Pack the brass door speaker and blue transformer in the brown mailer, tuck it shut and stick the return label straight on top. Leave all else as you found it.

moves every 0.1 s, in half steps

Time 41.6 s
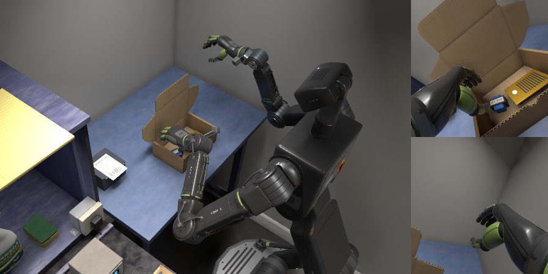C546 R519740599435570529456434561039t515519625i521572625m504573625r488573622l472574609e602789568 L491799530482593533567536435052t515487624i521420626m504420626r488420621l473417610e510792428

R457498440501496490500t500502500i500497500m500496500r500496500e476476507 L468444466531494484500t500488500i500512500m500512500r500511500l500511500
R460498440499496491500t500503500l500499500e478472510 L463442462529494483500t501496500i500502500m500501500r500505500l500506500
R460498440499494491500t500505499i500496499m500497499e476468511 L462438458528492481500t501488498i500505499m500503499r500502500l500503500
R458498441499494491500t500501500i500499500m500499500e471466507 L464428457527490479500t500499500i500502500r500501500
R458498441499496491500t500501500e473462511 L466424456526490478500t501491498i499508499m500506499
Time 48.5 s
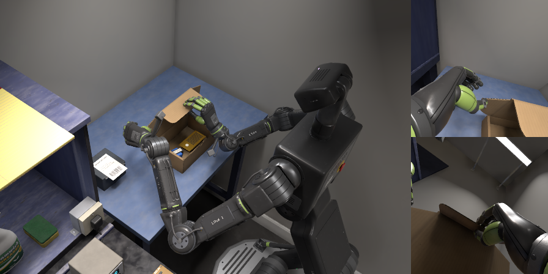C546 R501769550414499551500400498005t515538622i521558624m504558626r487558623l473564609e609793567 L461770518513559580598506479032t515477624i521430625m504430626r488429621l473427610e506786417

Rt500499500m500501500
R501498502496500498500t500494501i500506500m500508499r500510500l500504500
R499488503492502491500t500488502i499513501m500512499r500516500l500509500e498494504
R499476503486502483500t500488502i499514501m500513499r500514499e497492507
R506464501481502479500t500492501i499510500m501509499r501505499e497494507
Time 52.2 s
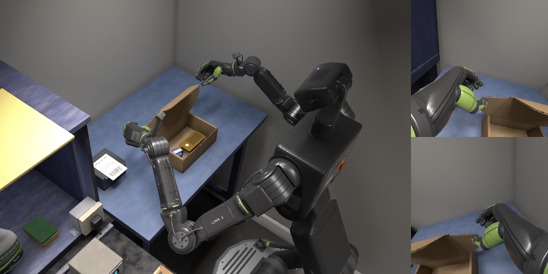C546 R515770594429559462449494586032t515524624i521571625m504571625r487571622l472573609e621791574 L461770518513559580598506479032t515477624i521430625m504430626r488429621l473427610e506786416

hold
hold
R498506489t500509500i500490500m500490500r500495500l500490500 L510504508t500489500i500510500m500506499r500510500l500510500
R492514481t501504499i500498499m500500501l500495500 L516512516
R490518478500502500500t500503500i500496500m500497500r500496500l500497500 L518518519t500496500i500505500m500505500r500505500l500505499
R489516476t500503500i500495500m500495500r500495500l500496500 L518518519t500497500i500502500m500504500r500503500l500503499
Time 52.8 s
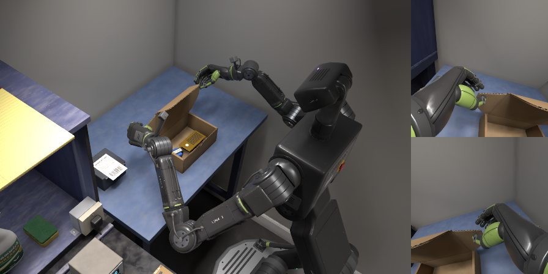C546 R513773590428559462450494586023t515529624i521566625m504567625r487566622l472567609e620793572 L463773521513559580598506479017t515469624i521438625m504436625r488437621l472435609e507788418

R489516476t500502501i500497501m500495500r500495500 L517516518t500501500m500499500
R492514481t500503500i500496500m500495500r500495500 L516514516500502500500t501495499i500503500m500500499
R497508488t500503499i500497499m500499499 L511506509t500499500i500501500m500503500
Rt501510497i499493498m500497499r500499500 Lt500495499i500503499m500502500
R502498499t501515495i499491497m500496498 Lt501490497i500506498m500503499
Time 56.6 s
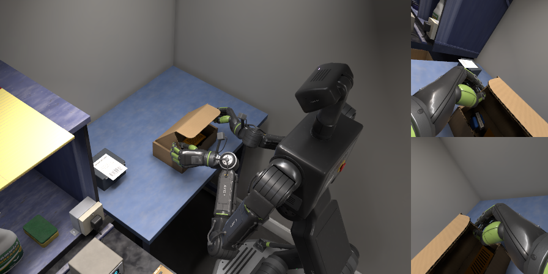C546 R526791561408532525523490597003t517538623i521558625m504555624r487557621l473555609e630811546 L495791518448532579585510552000t517460623i521445624m504445624r488442621l473446609e538811425

Rt499492501i500508500m500508501r500507500l498511500
Rt498494501l499509500
Rt498496501i500503500m500504501r500503501l500506500
R503498498t499493500i500505500m500506500r500506501l501507500
R513492491m500506500
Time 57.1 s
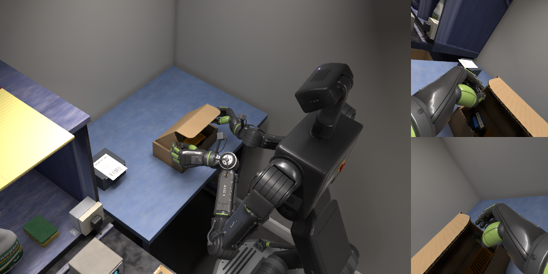C546 R526791561408532524522490597021t515529624i521566625m504565625r487566622l472568609e631811546 L495791518448532579585510552000t517460623i521445624m504445624r488442621l473446609e538811425

R527488482t500495500r500504500
R538482477502502496500 Lt498487495
R545476484503502491500
R537470519505498482500
R522462558508494473500t500494500i500506500m500506500r500506500l500507500
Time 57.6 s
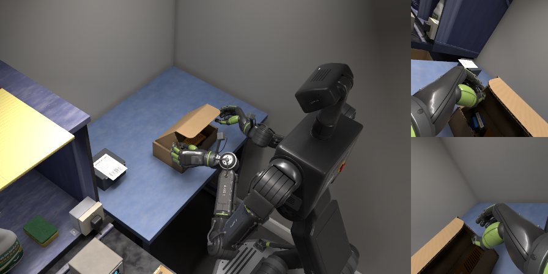C546 R536786559411539525521486597030t515524624i521569625m504569625r487570622l473571609e635812546 L495791518448531579585510552000t517460623i521445624m504445624r488442621l473446609e538811425

R496448570507486471500t500482500i500518500m500518500r500517500l500518500e477462578
R476438564506480472500r500517500l500515500e459452583
R464434543503476476500e446450570
R459436518501472480500l500503499
R461446495499470481500
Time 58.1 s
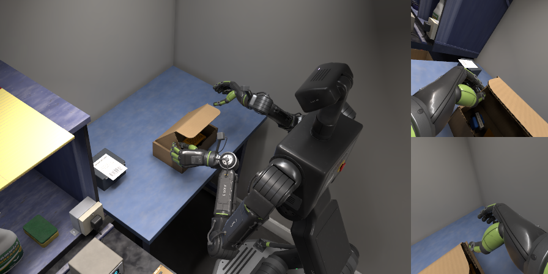C546 R530771573419558510497479598065t515507624i521587625m504587625r487588622l473589609e624800565 L495791518448531579585510552000t516460623i521445624m504445624r488442621l473446609e538811425

R463456477499468484500l500501500
R464468461497468485500
R468480449497468488500
R470490441498466489500e467480505
R473496434497466488500e469482504
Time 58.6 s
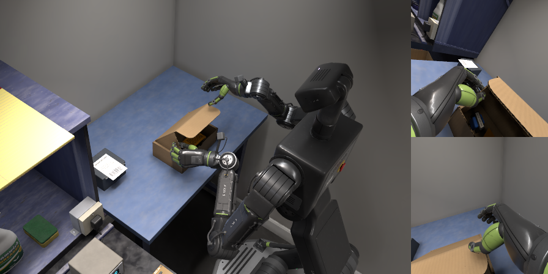C546 R521765561429569485464483592066t515506624i521587625m504587625r487588622l473590609e611792570 L495791518448531579585510552000t516460623i521445624m504445624r488442621l473446609e538811425

R476498432497466488500
R477500433495468489500
R481502443495468489500 Lt497487495i500508498
R486508457497470488500
R491516475498478489500
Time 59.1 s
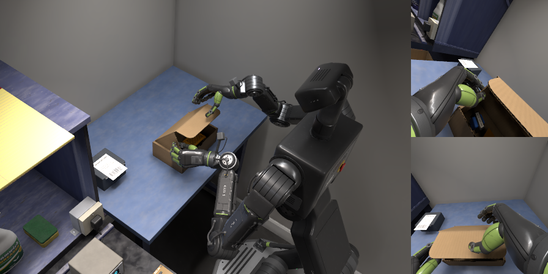C546 R516766544446575463437492577066t515506624i521587625m504587625r487588622l473590609e603789569 L495791518448531579585510552000t516460623i522445625m504445624r488442621l473446609e538811425

R495526489498484494500
R498530497
R500528500 Lt498490496i499506498
R502516499500500500500 Lt499497499i500502499
Lt500501500i500499500m500499500r500499500l500499500
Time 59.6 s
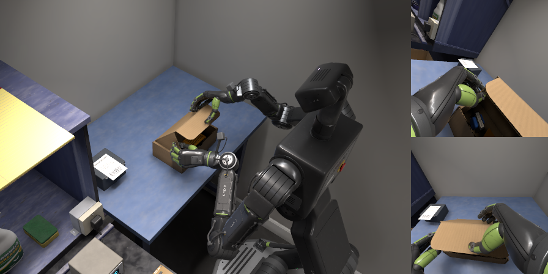C546 R515773543451577458431495572066t515506624i521587625m504587625r487588622l473590609e607791568 L495791518448532579585510552000t516460624i521444625m504445624r488442621l473446609e538811425

Lt500503500i500497500m500496500r500496500l500496500
Lt500505500i500495500m500494500r500494500l500494500
Lt499508500i500492500m500493501l500492500
Li500494500r500497501l500492500
Lm500497501l500494500
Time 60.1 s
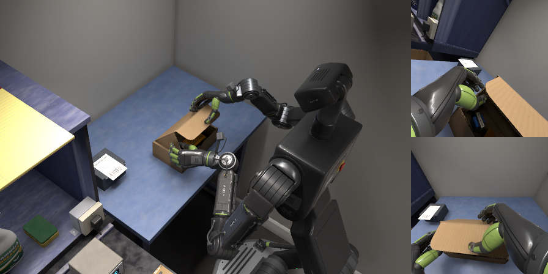C546 R515773543451577458431495572066t515506624i521587625m504587625r487588622l473590609e607791568 L494792518448532579585510551016t516469624i522436625m504438624r488436621l473437609e538811425

Rl499500500 L505496497t499507501i499495500m500493501r500495501l500492500
L514492488t499508501i499493501m500492501r500493500l500492500
Rt499500501 L524488479i500494500
L530484470494504502500i500497500m500497500
L528484462487508502500
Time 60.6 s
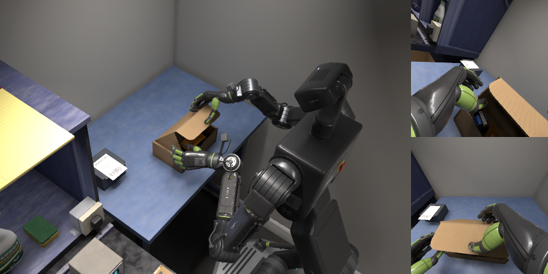C546 R515773543451577458431495572066t515506625i521587625m504587625r487588622l472590609e607791568 L499789514449534579586511550033t515477625i521429625m504429625r488429622l473427609e540812422

Rt499500500 L510488464478512503500e473482460
Rt499498499i500499500 L490494471472516504500e457472457
Rt500503500i500497500m500499500l500499500 L481498474472518504500e453468455
Rt500510500i500494500m500497500 L483498478472518504500
L478500486470518506500
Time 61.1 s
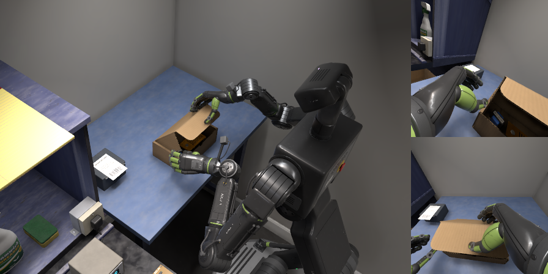C546 R515773543451577458431495572061t515509625i521584625m504586625r487588622l472590609e607791568 L497789506459551576591525532033t515477625i521429625m504429625r488428622l473427609e530804410

R502500499t500506499i500499500m500499500 L470506498470518506500
R502508496506494506500t500500499i500502500m500501500 L462512518474516505500
R501516494511488509500t500497500i500503500 L457516536479514504500e460476515
R503524493515484512500t499496500i500503500m500502500 L465518541485512503500
R502528492519482514500t499496500 L477520534487508502500
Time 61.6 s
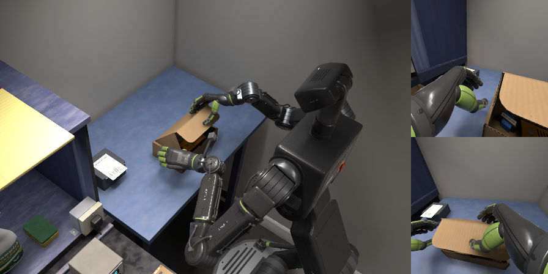C546 R514776542450577460426486566058t517513624i521585625m504586625r487588622l472590609e611793568 L487794511468566568593534512033t515477625i521429625m504429625r488428622l473427609e519797410

R502532492520482516500t498496500 L496524527
R500534493520484516500t498494500i500502500m500501500 L509524518
R501532494518488512500t498494500 L510520508
R501526497514492510500t498495500 L504516502
R499516498508494504500t497498500 L503512501
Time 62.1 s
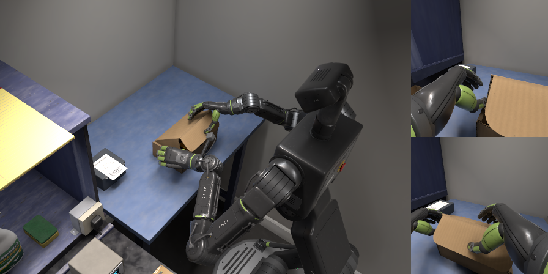C546 R514784540445576466421467552068t517504624i521587625m504587625r487588622l472589609e621797568 L487799515468568566593534510030t516474624i521429625m504429625r488428622l473427609e521799413

Lt499504500
Rt497501500 Lt498506500
Rt496501500
Rt496502500 L501506502t497507501
R500502500502500503500t497505500i500497500m500497500r500497500l500497500 Lt497508501
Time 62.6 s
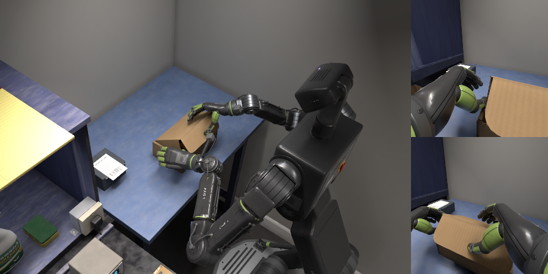C546 R514785540446577466421466551069t516503624i521587625m504587625r487588622l472589609e622797568 L487800515468568566593534510030t517474623i521429625m504429625r488428622l473427609e521799413

R497510502508496504500t498505500 L501508502
R492518503513492508500t499505500i500495500m500495500r500495500l500495500 Lt496509501
R491522504517490511500t499505500r500496500l500497500 Lt496510502
R491524504518488509500t499505500m500499500r500494500l500496500 Lt495510502
R491524501521486510500t499507500i500498500r500496500 Lt495511502
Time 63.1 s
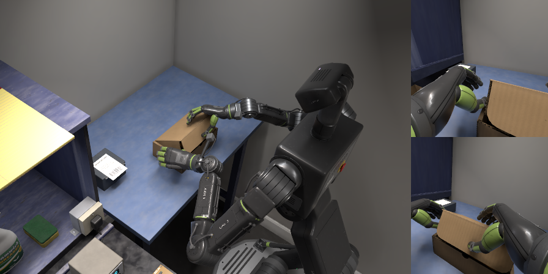C546 R512789541443577471420456541060t517507624i521582625m504582625r487582622l473583609e625797568 L487800515468568566593534510030t517474624i521429625m504429625r488428622l473427609e521799413

R494524499518488509500t497503500i500502500m500501500r500502500l500502500 Lt494512501
R498522501505502504500t497503500i500502500l500504500
R503520505493514497500t496500500i500504500m500503500r500506500l500505500 Lt494513501
R507514503489520495500t496500500r500504500 Lt494513501
R512510499491516497500t496500500e505520475 L501506502t496505501i500501500r500501500
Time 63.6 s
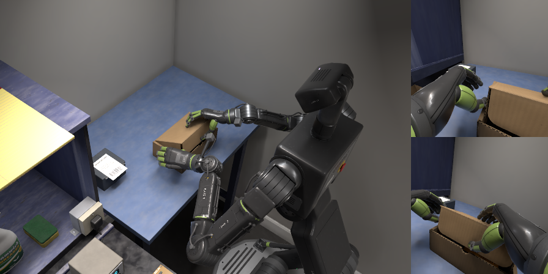C546 R512794541440576475422453542063t517508624i521585625m504586625r488588622l473588609e627801564 L487799515468568567593534510031t517475624i521429625m504429625r488428622l473427609e521799413

R517508489503502501500t496501500e517506496 L498494497t496507501m500501500
R521506481512488504500t496503500m499499501 L493476493497502502500
R522512478512482504500t499502500i500499500m499499500r500500499l500495500 L481456493492504506500t496506500e467474501
R519520478509484503500t502505500i500496500m500497500r500499500 L468446492484506508500t500499500e455462504
R512530482t502506500i500495500 L451456487477510513500t502496499e454454492
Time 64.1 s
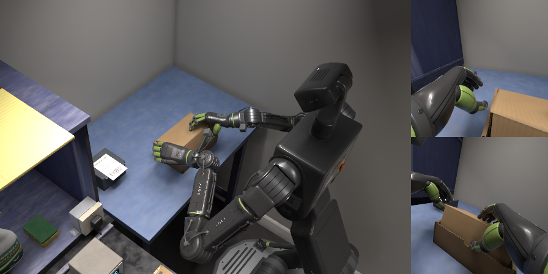C546 R516796538440576477421448533059t513514624i521585625m503589625r487591621l473584609e632800566 L482792514468571562592538505037t512482625i521430625m504430625r488429622l473427609e514794413

R505542489t502503500i500494500m501494500r500498500 L438474479473514518500t503495499e459448472
R501546494t501500500i500493500m500493500r500499500l500498500 L430494463473514521500e470442448
R498546494501500497500t499494501 L426506451476516521500e482438430
R497548495t497489502i500496500r500499500 L430518441478516522500e495440421
R495546496t497486503i499497500l500498500 L432530437479516523500e505444425
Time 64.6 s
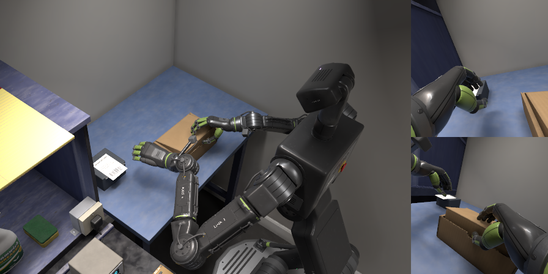C546 R518800537438575477422446531039t519531621i522581626m504589626r487590621l473583609e635801565 L464791503461578549583553481032t515477624i521430625m504430625r488429622l473427609e508778399

R493530497t497484504i499498500m500493499r500499500 L434540438478516524500e510450436
R492512498t498488503i500498500m500495500l500499500 L438544443478516524500e510460450
R488488503496508498500t499497501i501500500m500499500r500500501 L448542455479514523500e509476467
R484466516493516500500t500500499i501502500m500503500r500502500l500503500 L463536470482512519500e508490483
R475454545491522501500i500502500m500503500r500499500 L478524486487508513500e504498495
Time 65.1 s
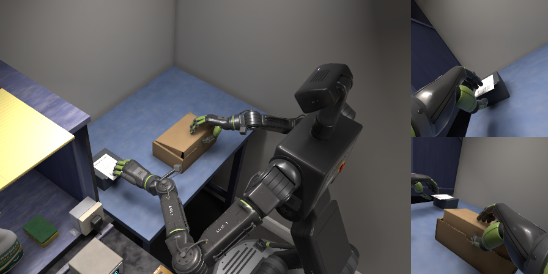C546 R516797538439576478423448537044t518526622i522581626m504587626r487590622l473582609e632802564 L448802488451577540565563458032t515477624i521430625m504430625r488429622l473427609e510769387

R468456574490524499500m500499500r500495499l500502500 L493514497491504508500
R467462592490524499500m500494500r500492500 L502504503496502505500
R471464594490520499500m500493500
R481468587491514501500t500503500
R492476578494508502500t500503500
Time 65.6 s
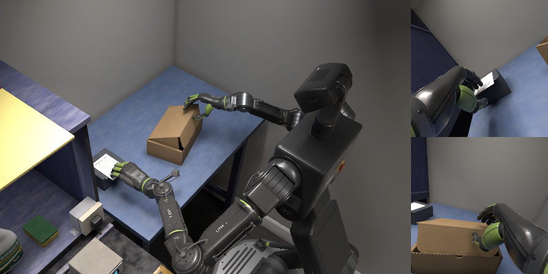C546 R507787561436575483431454556039t519528621i521582626m504582626r487583622l473584609e623797568 L447804488448577538562564454032t515477624i521430625m504430625r488429622l473427609e510770387

R498484559496504501500
R503490537496502501500 L503498501
R505496518
Rt499501500
hold
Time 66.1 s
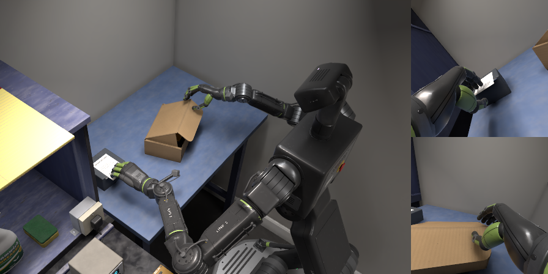C546 R507785571436574482432455558036t519531621i521582626m504581626r487582622l473584609e624794572 L447804488448577538562564455032t515477624i521430625m504430625r488429622l473427609e510770387

Rt498500500
hold
hold
Rt498499500
hold
Rt498498500
hold
hold
Rt499498500
hold
Rt499498501
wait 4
Rt500500501
hold
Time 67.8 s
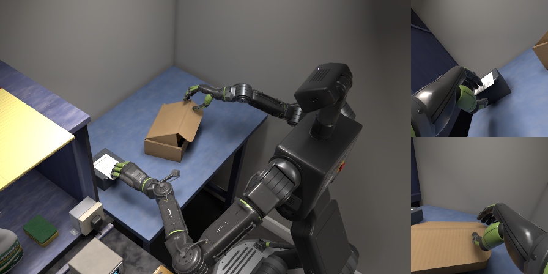C546 R507785571436574482432455558037t518529621i521582626m504581626r487582622l473584609e624794572 L447804488448577538562564455032t515477624i521430625m504430625r488429622l473427609e510770387

hold
hold
hold
hold
hold
Rt501499500
hold
hold
R500498500
hold
hold
hold
hold
Rt501500500
hold
Rt501501500
hold
hold
hold
Rt500501500
hold
hold
hold
hold
hold
hold
hold
hold
hold
Rt499501500
hold
hold
hold
hold
hold
hold
hold
hold
hold
hold
hold
hold
Rt499500500
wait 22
L503494498502498496500
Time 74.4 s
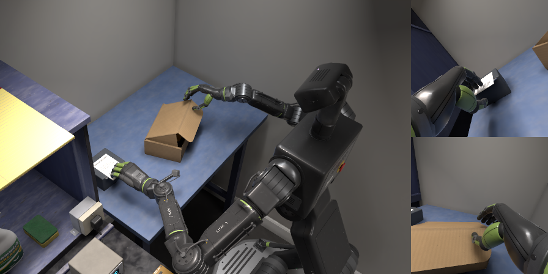C546 R507785571436574482432455558038t519529621i521582626m504581626r487582622l473584609e624794572 L447804488448577538562564455032t515477624i521430625m504430625r488429622l473427609e510770387

L506492498505498489500
L511490502509496482500
L518488509512494475500t500507500i500493500m500493500r500493500l500494500
L525484519513492472500t500518500i500481500m500482500r500482500l500482500
L530482530513492469500t500517500m500482500r500482500
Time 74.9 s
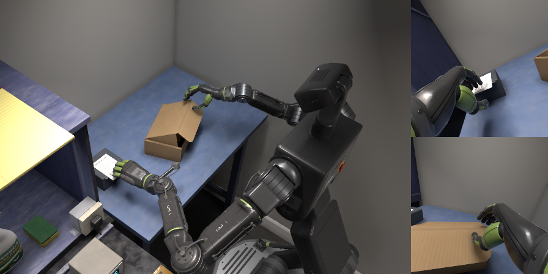C546 R507785571436574482432455558038t518529621i521582626m504581626r487582622l473584609e624794572 L451802490461581543575555464047t515484624i521421626m504422625r488421622l472418610e509768387

L536482536511492466500
L537484538511492466500m500496500
L538486542511492466500t500502500
L535486542509492467500
L535486542507492467500
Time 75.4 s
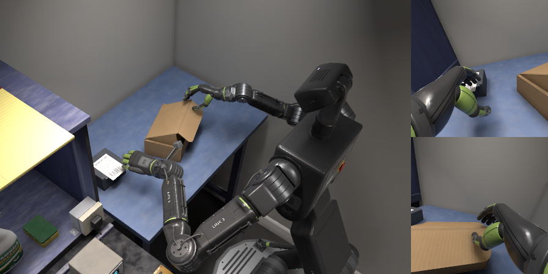C546 R507785571436574482432455558038t518529621i521582626m504581626r487582622l473584609e624794572 L461799501484585550592531475070t515496624i521411625m504411625r488410622l473409609e505772396

L534490540507492467500e483512543
L534492540506492465500e482510545
L534492540504492463500
L532494541503492464500
L532496541501492466500
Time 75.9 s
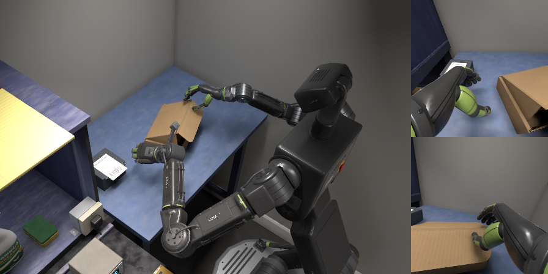C546 R507785571436574482432455558038t519529621i521582626m504581626r487582622l473584609e624794572 L471797512509584554599499484070t515496624i521411625m504411625r488410622l473409609e501775409

L532498541501492466500
L528500539499492467500
L522506533498492468500
L516510531499492469500
L511518527500496478500
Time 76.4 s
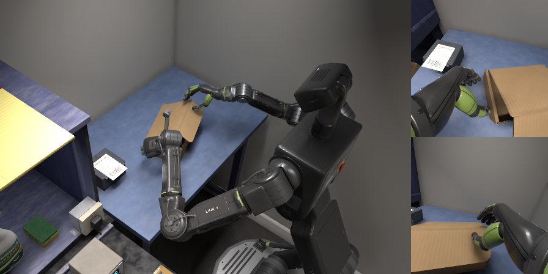C546 R507785571436574482432455558038t519529622i521582626m504581626r487582622l473584609e624794572 L478798523531578555594468492070t515496624i521411625m504411625r488410622l473409609e499779423

L508524523499498488500
L507528517499498496500
L503526512
L503522508500500500500
R501498497t499499500i500502500m500502500r500502500l500502500 L502516503
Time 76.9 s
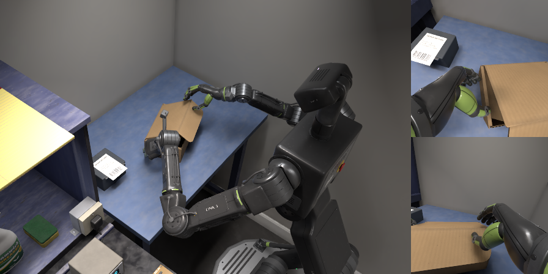C546 R507785571436574482432455558038t519529621i521582626m504581626r487582622l473584609e624794572 L479805527535576555593463494071t515497624i521411625m504411625r488410622l473409609e501782427

R498498487499494498500t499496500i500504500m500504500r500504500l500504500 L504512502
R493498476496488498500 Lt499498501
R488496467494486494500t500496500 Lt498496501
R486494461493484493500
R487494458493482493500 Lt498495500
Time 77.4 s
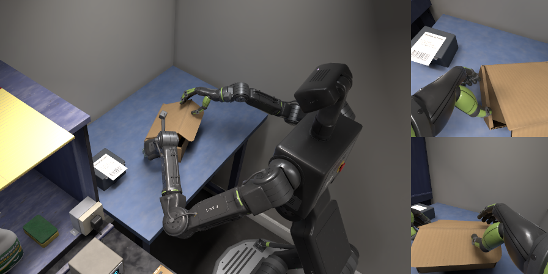C546 R504784563441576472425461552046t518524621i521585626m504585626r487586622l473588609e620792574 L479806527536575555592462493073t516499624i521411625m504411625r488410622l473409609e501782427

R487494458492482496500t501500500e478480510 Lt497494500
R487492458492482496500t501501500e477480508 Lt497493500
R489494462491482494500t501500500l500501500
R491496465494484494500t499490502 Lt497492501
R492494474495488496500t498487503l500500501
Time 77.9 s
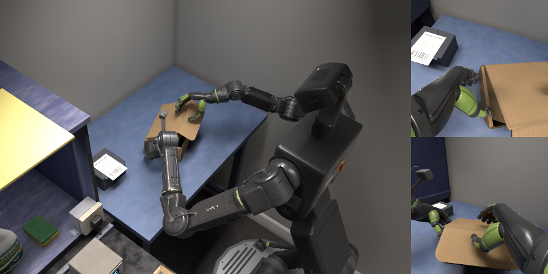C546 R501783551451577458415468541048t518522622i521585626m504585626r487586622l473589609e614787575 L479806527536575555592461493073t516499624i521411625m504411625r488410622l473409609e501782427

R496496486t497488503 Lt497491501
Rt498493501l500498500 Lt498494500i500501500
Rt499496500l500499500 Lt499492500i500503500m500502500
Rt499498500 Lt499488500i500506500m500503499
Lt499485500i500506500
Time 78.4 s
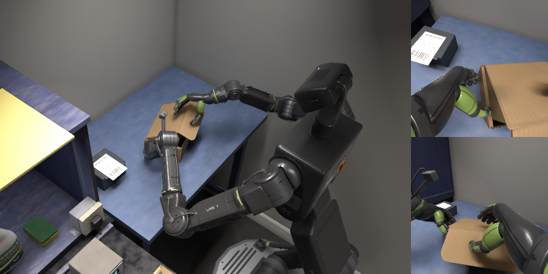C546 R500783549453577456413470540061t516509624i521585626m504585626r487586622l473588609e613787575 L479806527536575555592461493070t516498624i521413625m504412625r488410622l473409609e501782427

L506508501t499488500i500503500m500501500
R502498503l500499500 Lt499491500i501500500
Lt499493500i501499500m500499500
R502498503 Lt499494500i500498500m500499500
Lt498495500
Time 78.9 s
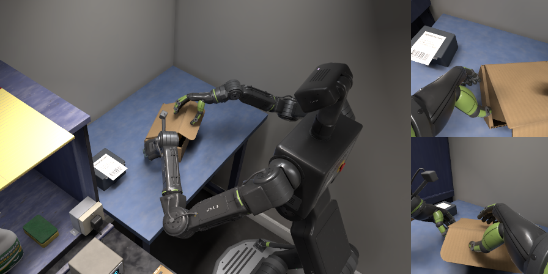C546 R500783550453577456413470540062t515509625i521585626m504585626r487586622l473588609e613787575 L479806527536575555592461493070t517498624i521413625m504412625r488410622l473409609e501782427

Li500498500m500499500
Lt498497500i500497500m500498500
R505500497504494502500 L506508501
R508500494507486507500 L506512501t498496501
R510498493511480512500 Lt497496501
R512500492514476514500 Lt497494501
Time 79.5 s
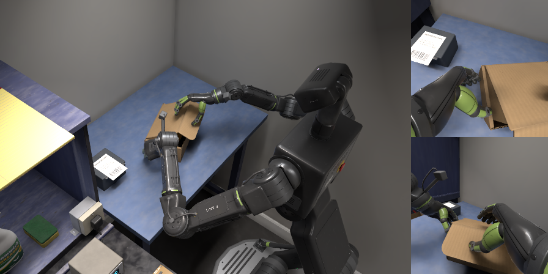C546 R501783548453576456412462527062t515509625i521585626m504585626r487586622l473588609e615786577 L479806527536575556592461493074t517500624i521411625m504411625r488410622l473409609e501782427

R512500489517474515500
R512500489516474513500 Lt496492500
R512500489514474514500t500499500 Lt495492500
R512500489514474514500 Lt495491500
R507506493513480513500 Lt495491500
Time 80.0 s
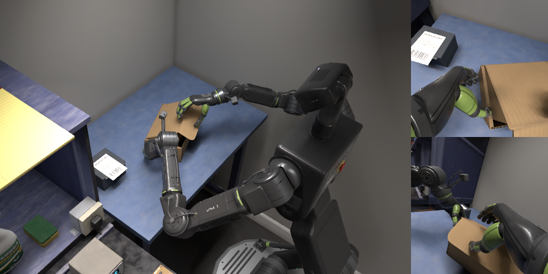C546 R504784545454577456415448499062t515509625i521585626m504585626r487586622l473588609e618783580 L479806527536575556592461493073t517499624i521411625m504411625r488410622l473409609e501782427

R499514498509486511500 L506512501t494490500
R491520501506494506500
R486518504502502503500 Lt494489500
R484514506500506500500t499502500i500499500m500499500r500499500l500499500
R480508506500510500500t499507500i499496500m500498500 Lt494488500
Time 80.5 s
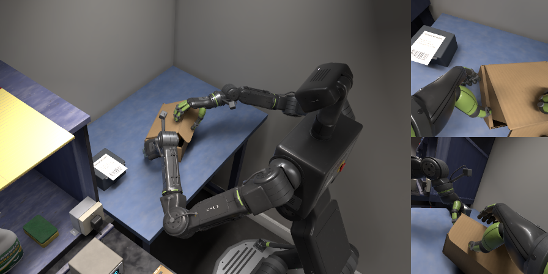C546 R501788546452577458416445496062t516508625i521585626m504585626r487586622l473587609e617784579 L479806527536575556592461493073t516498624i521411625m504411625r488410622l473409609e501782427

R478504507500512500500t499512499i499494500m500496499
R479502509498514501500t499501500i500501500m500500499 Lt493487500
R481500511496516498500t498498500i500503500m500501500
R483502511492520496500t498496500
R489504509493518497500 Lt493486500
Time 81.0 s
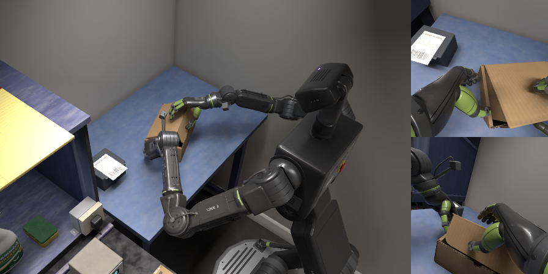C546 R495789549447576463416447511062t517507625i521584626m504584625r487585622l473586609e614786576 L479806527536575556592461493072t516498624i521410625m504411625r488410622l473409609e501782427

Rt497501500 Li501501500
Rt496502500
Lt492485500
Rt495503500
R495504503t495504499
R489508505 Lt492484500
